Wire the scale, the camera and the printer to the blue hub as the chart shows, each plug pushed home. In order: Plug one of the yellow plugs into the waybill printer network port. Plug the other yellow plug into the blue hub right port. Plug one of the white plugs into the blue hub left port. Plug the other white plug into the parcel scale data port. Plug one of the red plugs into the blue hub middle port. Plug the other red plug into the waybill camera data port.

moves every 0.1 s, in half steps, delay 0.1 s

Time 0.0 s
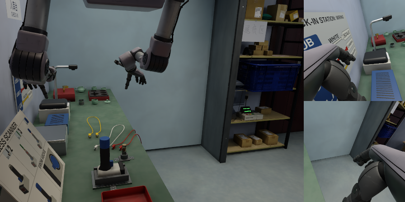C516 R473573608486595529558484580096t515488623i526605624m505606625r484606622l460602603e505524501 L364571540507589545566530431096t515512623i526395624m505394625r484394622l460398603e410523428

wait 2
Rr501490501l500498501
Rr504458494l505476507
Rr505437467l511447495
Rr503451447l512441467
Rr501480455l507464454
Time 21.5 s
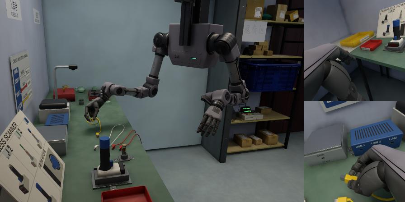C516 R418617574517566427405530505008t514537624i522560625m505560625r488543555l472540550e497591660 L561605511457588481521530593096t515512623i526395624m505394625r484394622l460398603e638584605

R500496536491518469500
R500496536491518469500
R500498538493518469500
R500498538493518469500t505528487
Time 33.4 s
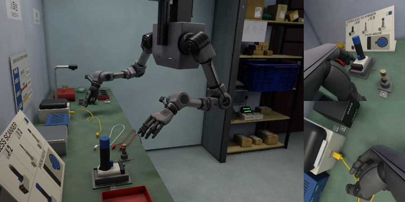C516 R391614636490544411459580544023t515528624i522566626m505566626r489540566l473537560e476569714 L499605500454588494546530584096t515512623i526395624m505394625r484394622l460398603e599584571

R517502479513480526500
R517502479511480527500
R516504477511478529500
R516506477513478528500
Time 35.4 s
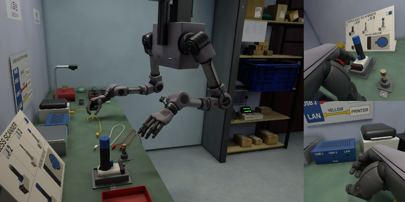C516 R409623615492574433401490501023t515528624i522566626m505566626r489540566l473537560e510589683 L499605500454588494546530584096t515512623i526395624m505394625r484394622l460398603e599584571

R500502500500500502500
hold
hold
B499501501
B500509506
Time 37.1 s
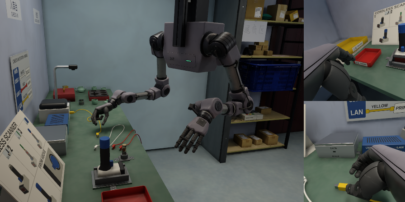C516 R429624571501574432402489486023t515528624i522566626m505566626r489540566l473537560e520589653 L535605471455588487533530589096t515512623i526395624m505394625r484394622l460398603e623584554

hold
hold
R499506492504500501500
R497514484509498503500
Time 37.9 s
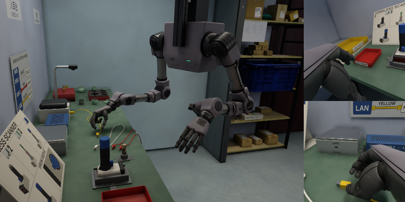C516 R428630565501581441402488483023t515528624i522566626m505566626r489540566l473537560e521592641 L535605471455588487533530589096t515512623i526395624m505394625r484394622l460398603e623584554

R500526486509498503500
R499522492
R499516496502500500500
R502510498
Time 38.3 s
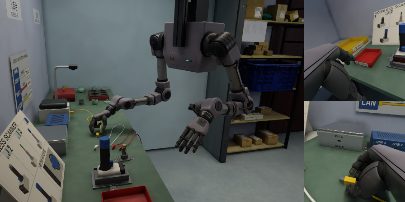C516 R428636562500584445403487481023t515528624i522566626m505566626r489540566l473537560e521593636 L535605471455588487533530589096t515512623i526395624m505394625r484394622l460398603e623584554

hold
R500502500
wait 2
Rt500502500i500497500m500498500
Rt500505500i499494500m500495500
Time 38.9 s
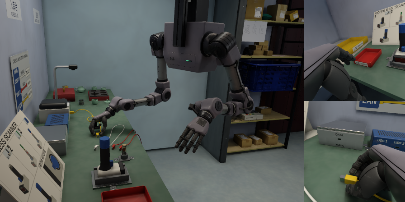C516 R428636562500584446403487481022t515528624i522565626m505566625r489540566l473537560e521593636 L535605471455588487533530589096t515512623i526395624m505394625r484394622l460398603e623584554

Ri499494500
Rt500504500i499493499m500494499
Rt500504500i499493499m500494499
Rt500499500i500499500m500495500
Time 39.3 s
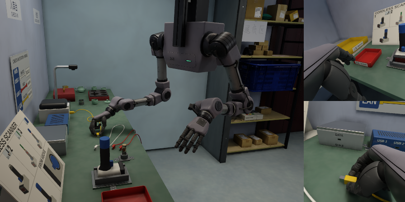C516 R428636562500584446403487481012t515532625i521558626m505560625r489540566l473537560e521593636 L535605471455588487533530589096t515512623i526395624m505394625r484394622l460398603e623584554

Rm500498500
Rt502516495i499492497m500495497r500500499l500500499
Rt503531487i499484493m500488493r500500497l500500497
Rt505540479i498479490m500483490
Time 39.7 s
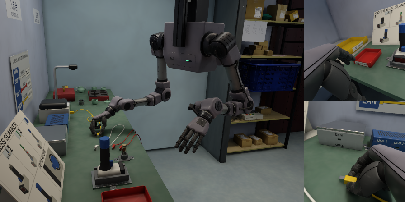C516 R428636562500584446403487481009t515534624i521557625m505558624r489540565l473537558e521593636 L535605471455588487533530589096t515512623i526395624m505394625r484394622l460398603e623584554

R500500502t505538480i498479490m500483491r500500497l500500497
R500492502498502498500t506537481r500500497l500500498
R498480502495504495500t506533483i498480491m500484492l500500498
R495460507492508489500t504526489i499484494m500488495r500500497l500500498
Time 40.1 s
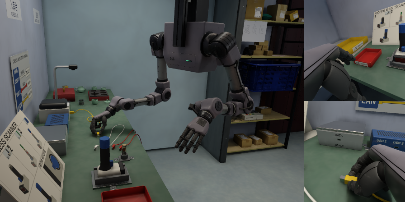C516 R428634563501583444402489483008t514535624i521557625m505558624r489540561l473537555e521593637 L535605471455588487533530589096t515512623i526395624m505394625r484394622l460398603e623584554

R490444514487512484500l500501498
R486442523482514479500t504526489m500488494r500501497l500501498
R484448525480516477500t505530487i499482492m500486493l500501498
R487462520485512482500t505533484i498480491m500484492r500501498
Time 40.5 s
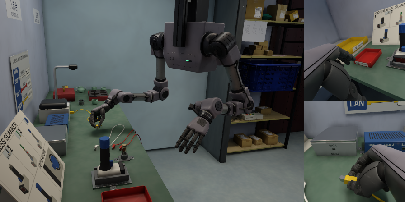C516 R425622567506575434400502494008t514535624i521558626m505558625r488541558l473538552e516592645 L535605471455588487533530589096t515512623i526395624m505394625r484394622l460398603e624584554

R492474512490508488500t506537481i498478490m500483491r500501498l500501499
R497488505495504495500t506534483i498480491m500485492l500501499
Rt504527489i499484493m500488494r500501499
Rt504526489l500501499
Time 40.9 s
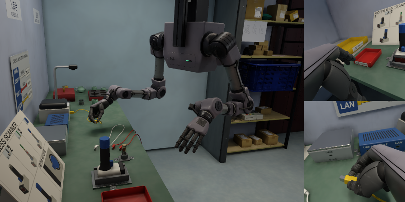C516 R424619568507571430400507497008t514535624i521557626m505558625r488542556l472539551e513591649 L535605471455588487533530589096t515512623i526395624m505394625r484394622l460398603e623584554

Rr500501500
hold
hold
R498500502
hold
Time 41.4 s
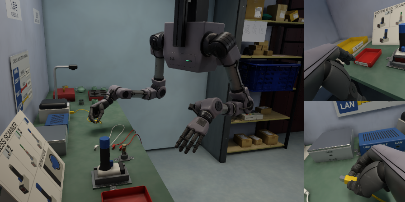C516 R424619568507571430400507497008t514535624i521557625m505558625r488543556l472540550e513591649 L535605471455588487533530589096t515512623i526395624m505394625r484394622l460398603e623584554

hold
R500502500
hold
R500500500
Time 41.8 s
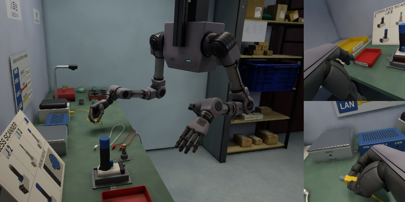C516 R424619568507572430400507497008t514535624i521557625m505558625r488543556l472540550e513591649 L535605471455588487533530589096t515512623i526395624m505394625r484394622l460398603e623584554

hold
R498498502497502496500
R495498507497506492500
R490498516493510485500
R486496523490516477500
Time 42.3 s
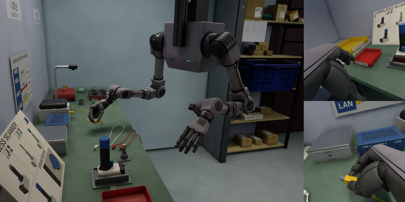C516 R423618570509569428401514501008t514535624i521557625m505558625r488543556l472540550e510590652 L535605470455588487533530589096t515512623i526395624m505394625r484394622l460398603e623584554

R483494529489520473500
R483494529489522471500
R483494529489522471500
R481494530487522472500
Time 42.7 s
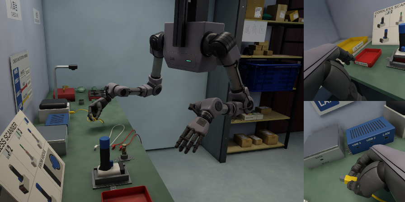C516 R420617575510561422406532513008t514535624i521557625m505558625r488543556l472540550e503586661 L535605471455588487533530589096t515512623i526395624m505394625r484394622l460398603e623584554

R481496530487520472500
R483498531489520469500
R483498529489522469500
R483500529487522472500
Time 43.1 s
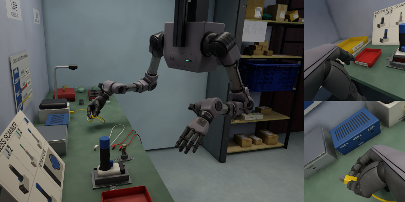C516 R416616581509552415419553523008t514535624i521557625m505558625r488543556l472540550e494579672 L535605471455588487533530589096t515512623i526395624m505394625r484394622l460398603e624584554

R485502529487522472500
R485502531489520471500
R483502529489520471500t505527489
R483504529487522472500
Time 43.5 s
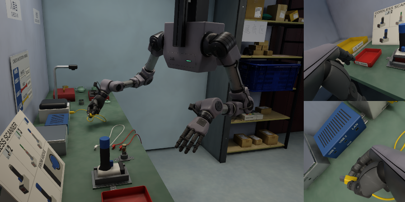C516 R412616587505542409436571529008t514535624i521557625m505558625r488543556l472540550e487570680 L535605471455588487533530589096t515512623i526395624m505394625r484394622l460398603e624584554

R485506529487522470500
R485506529489520469500
R483506529489520471500
R485508529489522471500
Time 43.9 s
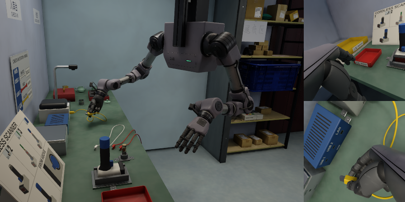C516 R409617594498532405459586530008t515534624i521557625m505558625r488543556l472540550e480561686 L535605471455588487533530589096t515512623i526395624m505394625r484394622l460398603e623584554

R485510529487522472500
R484508527487520472500
R485510529489520471500
R485512529489520471500
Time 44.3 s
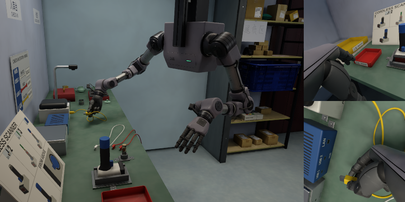C516 R405618600488524404484595526008t515534624i521557625m505558625r488543556l472540550e475554689 L535605471455588487533530589096t515512623i526395624m505394625r484394622l460398603e623584554

R482516527489522471500
R476520524489522471500
R469526519489518473500
R463530508493512483500
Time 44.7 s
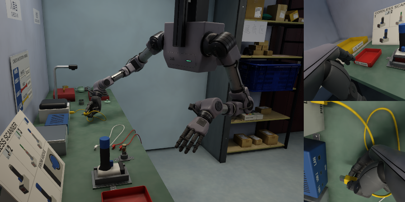C516 R400622605477520405508598518008t515534624i521557625m505558625r488543556l472540550e472554687 L535605471455588487533530589096t515512623i526395624m505394625r484394622l460398603e623584554

R465528500496506490500t504531486i499483493m500487493
R479520495499502496500t504534484i498481492m500485492
R489510498t504533485m500485493
Rt504529488i499483494m500487494
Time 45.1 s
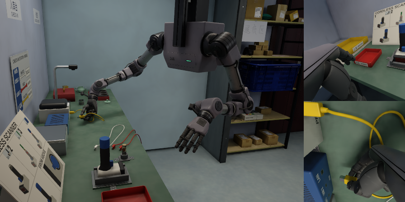C516 R393627606475518405516598515008t514535624i521557626m505558625r488543556l472540550e471561681 L535605471455588487533530589096t515512623i526395624m505394625r484394622l460398603e623584554

hold
hold
hold
R489504498496500499500
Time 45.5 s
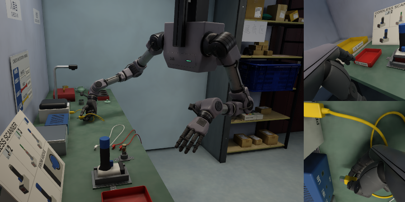C516 R393627606474519405516598515008t514534624i521557626m505558625r488543556l472540550e471561681 L535605471455588487533530589096t515512623i526395624m505394625r484394622l460398603e623584554

R477508494494500499500
R463510488492500499500
R459510487491500497500
R465506488
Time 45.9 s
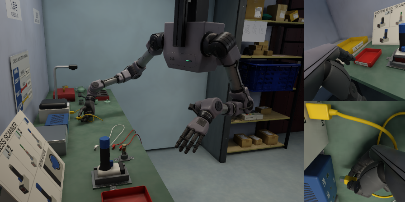C516 R387629604475513404517598509008t514534624i521557626m505558625r488543556l472540550e468566672 L535605471455588487533530589096t515512623i526395624m505394625r484394622l460398603e623584554

R474502492
R483502495
R487502496
R489500496
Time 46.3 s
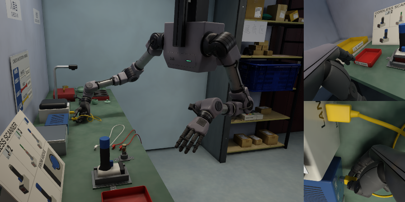C516 R383630602475513404517598509008t514534624i521557626m505558625r488543556l472540550e465568667 L535605471455588487533530589096t515512623i526395624m505394625r484394622l460398603e623584554

R491498497
R489496496t504532486i498482492m500485493
R485496492t505535483i498480491m500484492
R487494492t507538481i498478490m500482491
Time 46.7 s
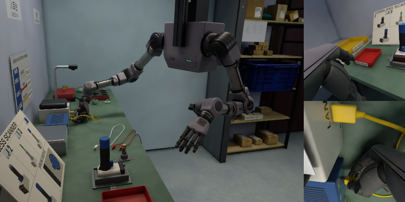C516 R381630602475513404518598509008t513535624i521557626m505558625r488543556l472540550e464568665 L536606471455588487533530589096t515512623i526395624m505394625r484394622l460398603e623584554

R489494494t508540479i498477489m500481490
R491494495498502502500
hold
hold
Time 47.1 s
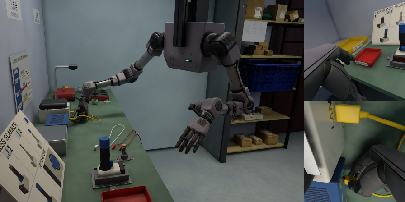C516 R381630602475513404518598509008t513535624i521557626m505558625r488543556l472540550e464568665 L536606471455588487533530589096t515512623i526395624m505394625r484394622l460398603e623584554

R489494494502500502500
R487492492505500503500
R484492488505500505500
R482490489505500503500
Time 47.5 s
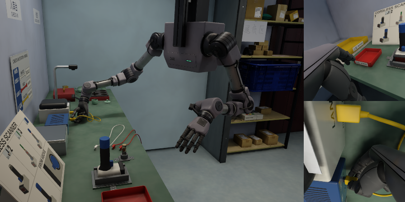C516 R380630602475516404517598511007t513535624i521557626m505558625r488543556l472540550e464568665 L536606471455588487533530589096t515512623i526395624m505394625r484394622l460398603e623584554

R477488486500502502500
R471488483496502503500
R468486481
R468484481496500503500
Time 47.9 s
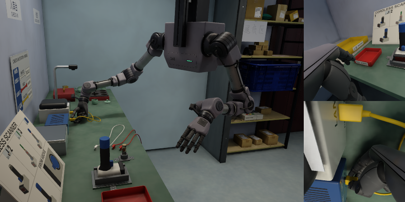C516 R379630601475516405517598512007t511537623i521558626m505560626r488543556l472540550e463569662 L536606471455588487533530589096t515512623i526395624m505394625r484394622l460398603e623584554

R473484482t509538480
hold
hold
R484490488503502506500
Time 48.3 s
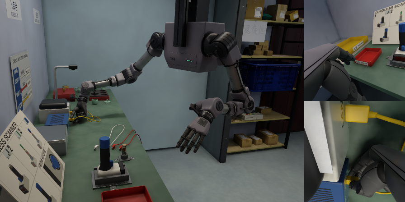C516 R378630601475516404518598512007t510537623i521558626m505560626r488543556l472540550e462569661 L536606471455589487533530589096t515512623i526395624m505394625r484394622l460398603e623584554

R493496493505502507500
R499500496
R504504501
R504504501
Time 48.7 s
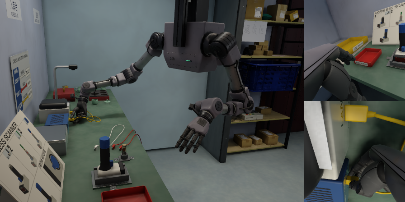C516 R378630601474518405515598514007t511537623i521558626m505560626r488543556l472540550e464569664 L535605471455588487533530589096t515512623i526395624m505394625r484394622l460398603e623584554

R504504499500500500500
hold
hold
R500504500t504520492i499488495m500489495
R496504499502500500500t500501500i500499500m500499500
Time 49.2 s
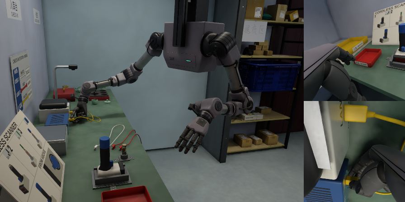C516 R378630601475518405515598514008t511536624i521558626m505560626r488543556l472540550e464569663 L535605471455588487533530589096t515512623i526395624m505394625r484394622l460398603e623584554

R496502499508500499500t500499500i500501500m500501500
R498500498514500500500
R498498502518500501500i500501500m500502500
R501498508518502501500t501501500i500502500
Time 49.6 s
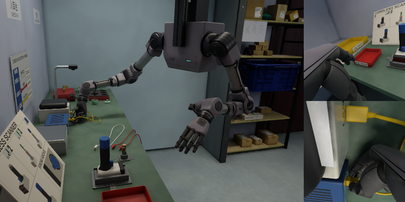C516 R378630601475526407516596522012t510533624i521559626m505561627r488543556l472540550e464570662 L535605471455588487533530589096t515512623i526395624m505394625r484394622l460398603e623584554

R505498517512502500500t501497499i500505499m500504499
R511496527504500499500t504495499i501506499m500505499r500498504l500499504
R519488531t505496500m500502499r500499505l501498506
R529480530t504498501i500502500r500499505l501498506
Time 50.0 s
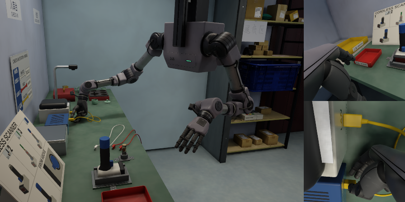C516 R380630606474532409516594529021t513529623i522564625m505565626r488542558l472539553e465567668 L535605470455588487533530589096t515512623i526395624m505394625r484394622l460398603e623584554

R539472526t501500501r500499505l500499504
R542462521t500501500i500499500r500499505l500500503
R541454517t500501500r500499504l500500502
R539452514
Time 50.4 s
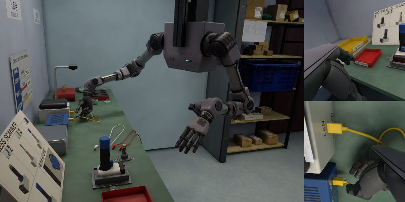C516 R388623611474532409516594529021t515529624i522565625m505565625r489541565l473538559e467554684 L535605471455588487533530589096t515512623i526395624m505394625r484394622l460398603e624584554

R530462509
R519476505
R510488500
hold
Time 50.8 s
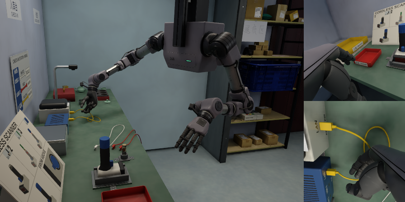C516 R394615613474532409516594529020t515529624i522564625m505565625r489540566l473538559e464539691 L535605471455588487533530589096t515512623i526395624m505394625r484394622l460398603e624584554

R500500500
hold
hold
B497508506
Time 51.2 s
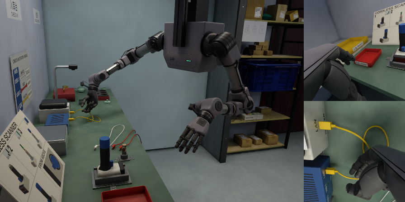C516 R394615613474532409516594529020t515529624i522564625m505565625r489540566l473538559e464539691 L535605471455588487533530589096t515512623i526395624m505394625r484394622l460398603e623584554

B493523517
B488538528
B485546533
B484546533
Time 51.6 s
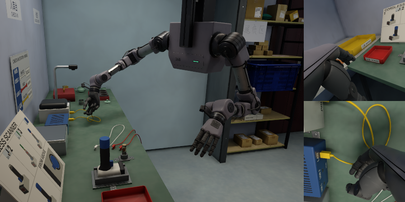C516 R408616589482532407514594530020t515529624i522564625m505565625r489540566l473538559e470539676 L561605460456588483525530592096t515512623i526395624m505394625r484394622l460398603e639584552

B487539529
B491527520
B497511508
hold
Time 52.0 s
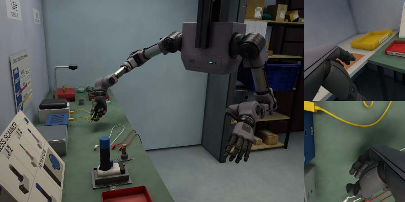C516 R418616576487532406512594531020t515529624i522564625m505565625r489540566l473538559e476539664 L577605455457588481521530593096t515512623i526395624m505394625r484394622l460398603e653584550

hold
hold
hold
hold
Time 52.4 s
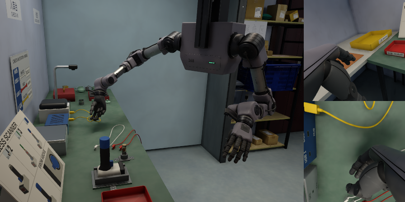C516 R417616578487532406512594531020t515529624i522564625m505565625r489540566l473538559e476539665 L576605456457588481521530593096t515512623i526395624m505394625r484394622l460398603e652584551

hold
hold
hold
R503500493503496506500
